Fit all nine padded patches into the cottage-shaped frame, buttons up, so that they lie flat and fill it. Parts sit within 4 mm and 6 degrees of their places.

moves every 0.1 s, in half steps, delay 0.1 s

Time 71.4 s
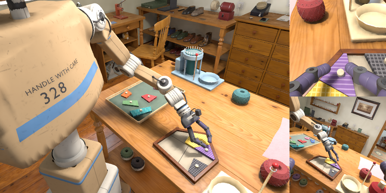C535 R491597287543507590588472461126t500426646i500574647e409583245 L561665395555558440426500432021t500519646i500481647e478610469

L480496553500460500500
L478498557500458500500
L481500559500460500500
L481500559500460498500e449510498
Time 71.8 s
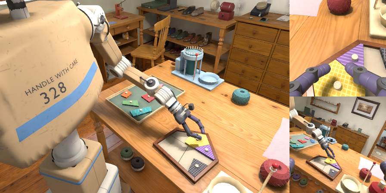C535 R491597287543507590588472461126t500426646i500574647e409583245 L557664406569559458448500415021t500519646i500481647e465613472

L479498563500458498500
L477498567500458500500
L478498571502460500500
L476500573502460500500
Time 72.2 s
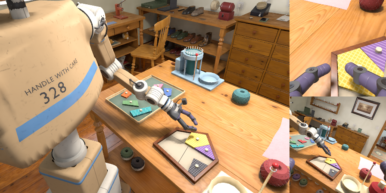C535 R491597287543507590588472461126t500426646i500574647e409583245 L553664420578559479475499403021t500519646i500481647e454615471

L475500577500458500500
L471500582500458500500e466506486
L470498586502460500500e471504489
L464500591502458500500e468502488
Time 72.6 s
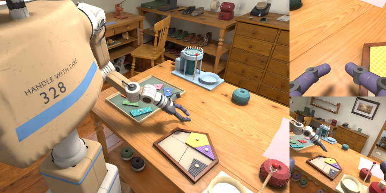C535 R491597287543507590588472461126t500426646i500574647e410583245 L548664436581559502503499400021t500519646i500481647e446616469

L461500595502458500500
L453498600502458500500
L447498601502460500500
L441500603500458500500
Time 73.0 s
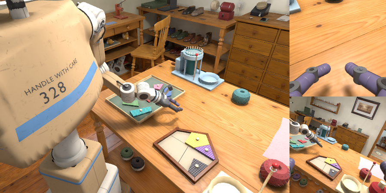C535 R491597287543507590588472461126t500426646i500574647e410583245 L539664456576560525531499405021t500519646i500481647e438615468

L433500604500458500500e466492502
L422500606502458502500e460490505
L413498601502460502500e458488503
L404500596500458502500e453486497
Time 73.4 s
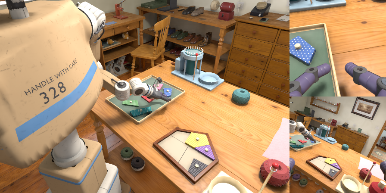C535 R491597287543507590588472461126t500426646i500574647e410583245 L525664477566560545557499418021t500519646i500481647e430613469

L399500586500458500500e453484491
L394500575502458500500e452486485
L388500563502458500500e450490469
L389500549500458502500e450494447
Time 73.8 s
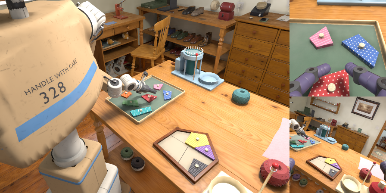C535 R491597287543507590588472461126t500426646i500574647e410583245 L504664495550561562578499438021t500519646i500481647e419609469

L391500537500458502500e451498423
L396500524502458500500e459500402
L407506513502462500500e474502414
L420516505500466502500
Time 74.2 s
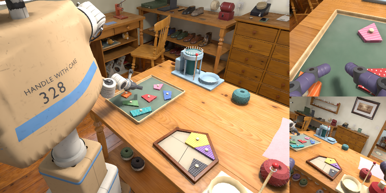C535 R491597287543507590588472461126t500426646i500574647e410583245 L481664503530561573593499463021t500519646i500481647e409608455

L442522501500474502500
L466520500500484500500
L484514500500492500500
hold
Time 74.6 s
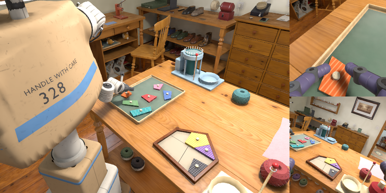C535 R491597287543507590587472461126t500426646i500574647e410583245 L468668504515561578598500481021t500519646i500481647e407608447

hold
L500500502
hold
L500502502
L500508502
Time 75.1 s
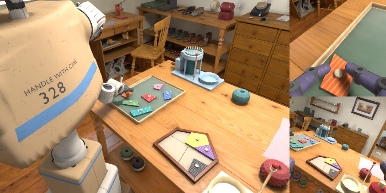C535 R491597287543507590587472461126t500426646i500574647e410583245 L468669503514561578598500482021t500519646i500481647e408608446

L500514502
L500516502
L500514502t500499500i500502500
L498510502t500496499i500507498
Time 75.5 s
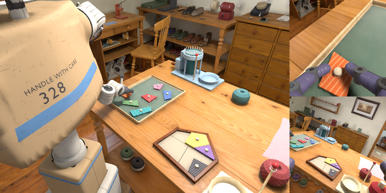C535 R491597287543507590587472461126t500426646i500574647e410583245 L468671503514561578598500482021t500519646i500481647e409609446

L498506502t500495500i500505500
Li500504500
Lt500497501i500503501
L498500502t500496500i500504500
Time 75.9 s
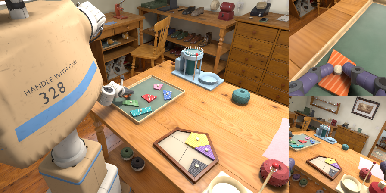C535 R491597287543507590587472461126t500426646i500574647e410583245 L468673503514561578598500482011t500514646i500486647e409609446

Lt500498500i500499500
Lt500497498i500505498
Lt500494497i500510496
hold
L498496502t500496499i500506498
L498484502t500497499i500504498
L500470502
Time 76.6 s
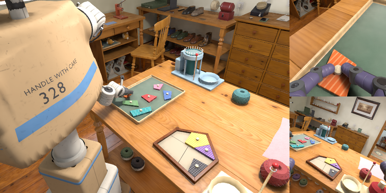C535 R491597287543507590587472461126t500426646i500574647e410583245 L468673503514561578598500482009t500513646i500488646e409609446

L504456504500504500500i500504499
L514452502500514500500t500497499e481486494
L533456504500526500500e475480507
L551470504500536498500i500506498
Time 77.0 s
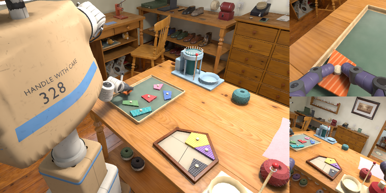C535 R491597287543507590588472461126t500426646i500574647e410583245 L469665503517561577598500478009t500513646i500487647e406607445

L564484499502544498500t500496498i500507497
L573496490500550500500t500495498i500508497
L582500480500552500500
L587500470498552498500t500494498i500509496
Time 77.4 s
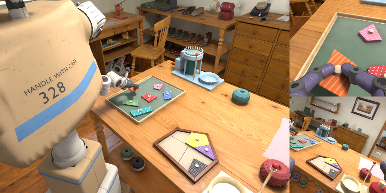C535 R491597287543507590588472461126t500426646i500574647e410583245 L482661502539561569587501451009t500513646i500488646e403603455

L592500457498552498500
L595500447498552500500e532498567
L595500435500552500500e541504562
L592500423500552498500e546506553
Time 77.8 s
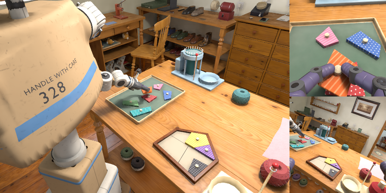C535 R491597287543507590587472461126t500426646i500574647e410583245 L502661494560561551564500423008t500513646i500488646e407602467

L586498412498550498500e549508543
L579498402498550500500
L572498393498552500500
L562498388498552500500
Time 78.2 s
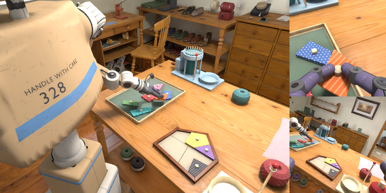C535 R491597287543507590587472461126t500426646i500574647e410583245 L521661475575561527534501406008t500513646i500488646e417604476

L550498390498552500500
L542498391498552500500
L534500389498552500500e563502527
L526500394498550500500e565500525
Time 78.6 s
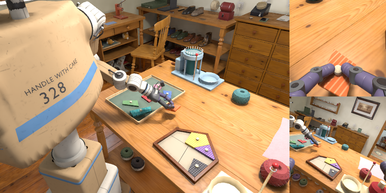C535 R491597287543507590587472461126t500426646i500574647e410583245 L533661451579561498497501400008t500513646i500488646e428607480

L521498401498552500500
L515498406498552500500
L508498413498550500500
L507498417498550500500
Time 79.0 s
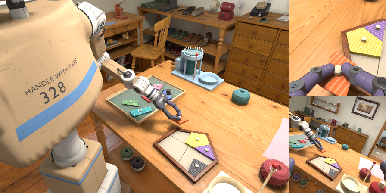C535 R491597287543507590587472461126t500426646i500574647e410583245 L538661429574561471462501407008t500513646i500488646e441607484

L505498423498552502500
L504498427498552502500
L502498433500552502500
L501498437500550500500
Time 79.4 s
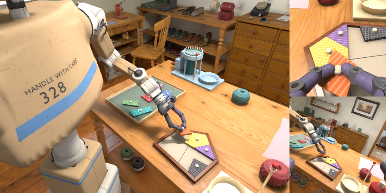C535 R491597287543507590587472461126t500426646i500574647e410583245 L539661411559561447432501426008t500513646i500488646e455607485

L501498441498550500500
L502498443498552502500
L502496445500552502500
L502496451500550502500
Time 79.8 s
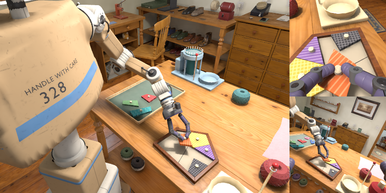C535 R491597287543507590587472461126t500426646i500574647e409583245 L539661398536561429411501455008t500513646i500488646e471606481

L502496451500552502500e597474451
L503498453500552502500e600466440
L503504457500548500500e596462423
L502510462500546500500e590458405
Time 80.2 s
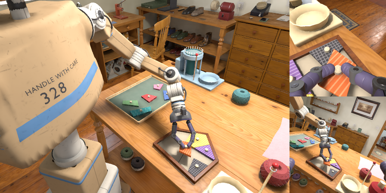C535 R492597287543507590587472461126t500426646i500574647e409584245 L539662387508561421401500490008t500513646i500488646e490601472

L500520468500538502500
L502524480502524502500
L501518494502512500500
L498510502
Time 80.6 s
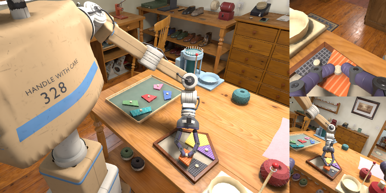C535 R492597287543507590587472461126t500426646i500574647e409583245 L539666380487560421401500516008t500513646i500488646e505593452

Lt500495498i500507498
Lt500497499i500504499
L498498502
hold
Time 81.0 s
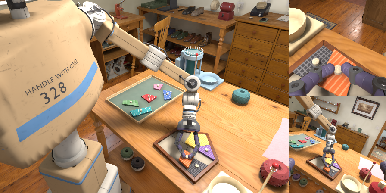C535 R491597287543507590587472461126t500426646i500574647e409583245 L539668380485561422402500518009t500513646i500488646e507592448

hold
L494496503
L492498503500496500500
L493500505500494500500
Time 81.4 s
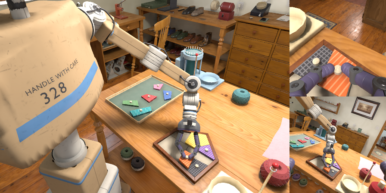C535 R491597287543507590587472461126t500426646i500574647e409583245 L539668380486561422402500518009t500513646i500488647e507592448

L494502505
L496504504
L498506502
L498506500
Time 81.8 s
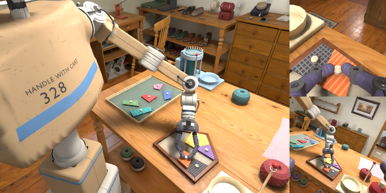C535 R491597287543507590587472461126t500426646i500574647e409583245 L538669380488561422401500515009t500513646i500488647e505594450

L498506498
L498506498500498500500
L498504500
L496504500
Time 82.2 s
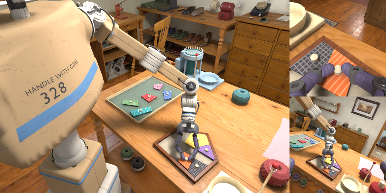C535 R491597287543507590587472461126t500426646i500574647e409583245 L539671380488561422401500515009t500513646i500488647e506593447

L498500502500500498500
hold
hold
L496496502
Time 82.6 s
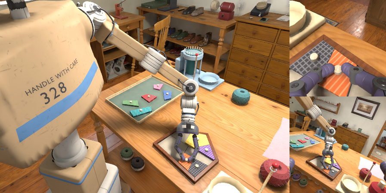C535 R491597287543507590588472461126t500426646i500574647e409583245 L539672380488561422401500515009t500513646i500488647e506593446

Lt500498499i500503499
Lt500499500i500501500
Lt500502500i500498500
Lt500504500i500496500
Lt500505500i500495500
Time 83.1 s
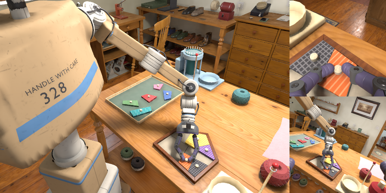C535 R491597287543507590587472461126t500426646i500574647e409583245 L539672380488561422401500515011t500514646i500487647e506593446

hold
Li500497500
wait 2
L496494502
L494490501
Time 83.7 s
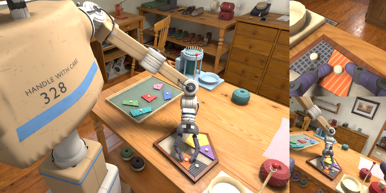C535 R491597287543507590588472461126t500426646i500574647e409583245 L539672380488561422401500515021t500519646i500482647e506593446

L494482501
L496472504
L498464514500498500500
L499462528500494500500
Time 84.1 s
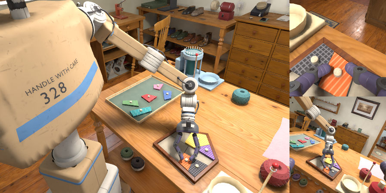C535 R491597287543507590588472461126t500426646i500574647e409583245 L539669380489561422401500515021t500519646i500482647e504594450

L504474550498488500500
L506486566498484500500
L507494578498482500500
L506496586498482500500
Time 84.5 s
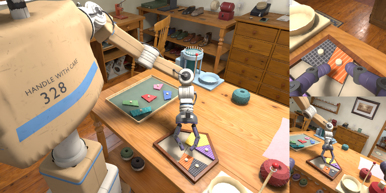C535 R491597287543507590588472461126t500426646i500574647e409583245 L540664389495561421400500507021t500519646i500482647e499596464

L505498592498482500500
L503498594500482500500
L501498600500480500500
L498498605500480500500
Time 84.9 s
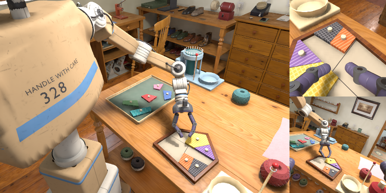C535 R491597287543507590588472461126t500426646i500574647e409583245 L542664407505561421400500494021t500519646i500482647e491596477

L493498612498482500500
L488498620500482500500
L480498623500482500500
L472498624500482500500
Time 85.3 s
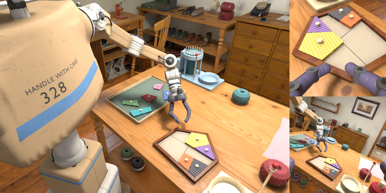C535 R491597287543507590588472461126t500426646i500574647e409583245 L541664431516561423402500480021t500519646i500482647e482592490

L464498625500482498500
L454498626500480498500
L443498621500480500500
L433498614498482500500
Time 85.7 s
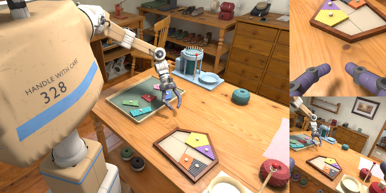C535 R491597287543507590588472461126t500426646i500574647e409583245 L534664457527562426406500467021t500519646i500482647e471586501

L424498611500482500500
L417500600500480500500
L413500586500480500500
L414504572500482500500
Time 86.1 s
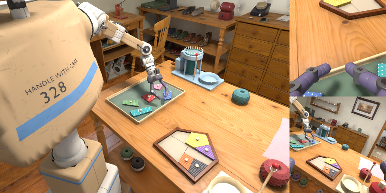C535 R491597288543507590588472461126t500426646i500574647e410583245 L519664481536562430411500454021t500519646i500482647e458580507

L422514555500484500500
L438522539498486500500
L464520520
L485514506500498500500
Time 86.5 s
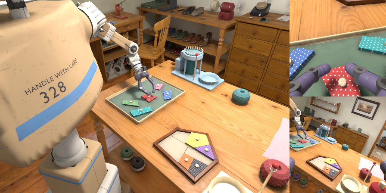C535 R491597288543507590588472461126t500426646i500574647e410583245 L504667493544562435417500444021t500519646i500482647e447580508

L494506501
hold
hold
hold
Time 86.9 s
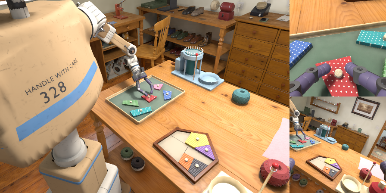C535 R492597288543507590588472461126t500426646i500574647e410583245 L502669494545562435418500443021t500519646i500482647e447581508

hold
L498498498
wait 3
L496506500
L498512500
L500514500
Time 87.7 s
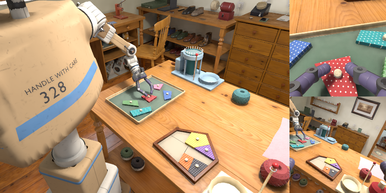C535 R491597288543507590588472461126t500426646i500574647e410583245 L502670494544562435418500443021t500519646i500482647e447581507

L498512500t500499500i500501500
L498510500t500496499i500506498
L498506500t500495500i500505500
L498504500t500495500i500505500
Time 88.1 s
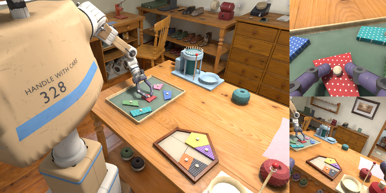C535 R492597288543507590588472461126t500426646i500574647e410583245 L502673494545561435418500443019t500518646i500483646e450583506

Lt500496501i500503501
Lt500495500i500499500
Lt500494500
L498502500t500494499
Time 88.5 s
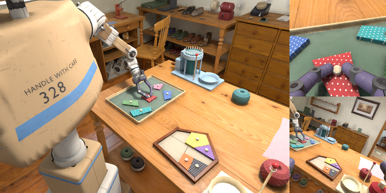C535 R491597287543507590588472461126t500426646i500574647e410583245 L502673494545561435418500443011t500513647i500485647e451584506

Lt500497499i500504499
Lt500495497i500510497
L498500500t500494497i500513496
L498488500i500511496
L498474500
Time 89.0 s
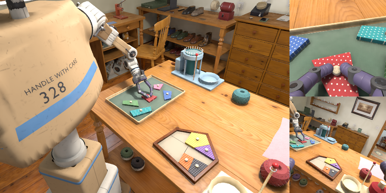C535 R491597287543507590588472461126t500426646i500574647e410583245 L502673494545561435418500443008t500511646i500486646e450584506

L504458496500498498500t500495498i500508497
L513448488t500497498i500505498
L537450470500498500500t500497499
L560460447500496500500
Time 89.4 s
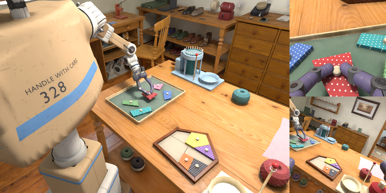C535 R491597288543507590587472461126t500426646i500574647e410583245 L503666493545562436418500443009t500512646i500486646e444580508

L574478427
L579490412498494498500
L573496401498494498500t500495498i500506498
L565496396500494500500t500494498i500507498
